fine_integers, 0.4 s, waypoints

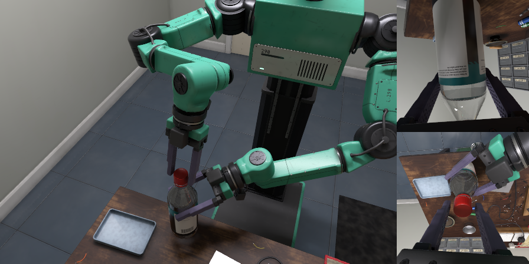R 502 -169 996, 26 -4 -97, 16 99 0, 45. L 513 -181 889, 58 -74 -34, 79 61 0, 71. Camera 878 26 1540, -67 -27 -70, -37 93 0
50231,-16882,99581,2248,28709,-312,4513,51325,-18101,88884,8642,17643,-6048,7127

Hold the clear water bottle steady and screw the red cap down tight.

50317,-16923,99462,2310,29345,-179,5036,51315,-18116,88878,8647,17663,-6060,6160
